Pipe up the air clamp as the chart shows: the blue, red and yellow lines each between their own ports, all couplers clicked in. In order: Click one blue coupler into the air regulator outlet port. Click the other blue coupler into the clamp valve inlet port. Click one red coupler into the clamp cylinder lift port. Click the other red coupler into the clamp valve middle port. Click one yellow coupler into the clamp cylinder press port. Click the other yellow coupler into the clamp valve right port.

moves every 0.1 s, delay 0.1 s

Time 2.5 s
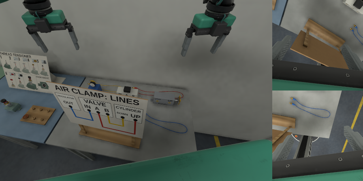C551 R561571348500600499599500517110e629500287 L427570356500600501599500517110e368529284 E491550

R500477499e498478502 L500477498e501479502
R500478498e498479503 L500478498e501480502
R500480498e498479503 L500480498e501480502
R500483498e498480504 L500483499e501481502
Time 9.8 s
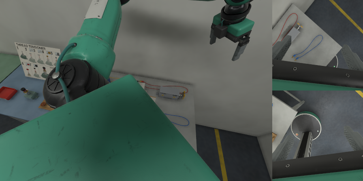C556 R635571225499600499555500417110e606498138 L589580348539592504529492404110e483538382 E557556

L517493494514517476500e486511503
L523487495517517477500e494505501
L527482495519516478500e501502500
L530478494521517478500e506500499
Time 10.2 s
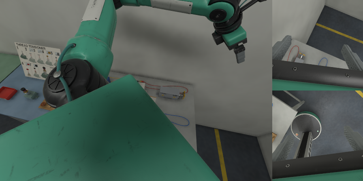C556 R635571225499600499555500417110e606498138 L598576346570571509503510401110e476542383 E557556

L531475492523518479500e509499499
L530473488525518479500e511498499
L527473482527519480500e514497498
L524474476528520480500e514496498
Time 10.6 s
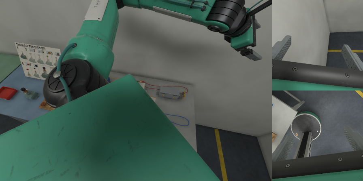C556 R635571225499600499555500417110e606498138 L611566342590543508486547413110e479542383 E557556

L521477470529522481500e514496498
L516481463531523482500e516497497
L510486459532524484500e517497496
L504493455532525485500e515497497
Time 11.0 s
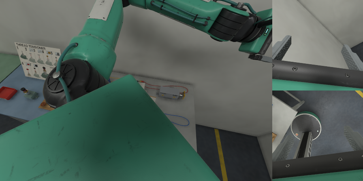C556 R635571225499600499555500417110e606498138 L620557328598517490480584449110e485539382 E557556

L498501452533526486500e514496497
L492509451533526487500e515498496
L486517450533528489500e513498497
L479526451534529491500e513497496
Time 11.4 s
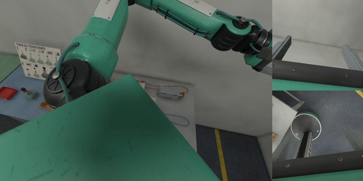C556 R635571225499600499555500417110e606498138 L619559307590512459489599504110e491537380 E557556

L471535453534531494500
L462544457533532497500e512497496
L454550465533533500500e510498497
L448555476533532503500e508497497
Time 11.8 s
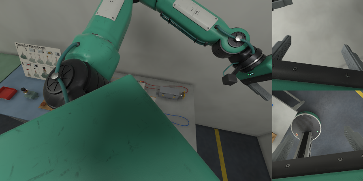C556 R635571225499600499555500417110e606498138 L605577288566534433510584553110e496535378 E557556

L446554488532530506500e507496497
L448549499530527507500e506495497
L452544510529524507500e506496497
L456539517527521507500e504496498
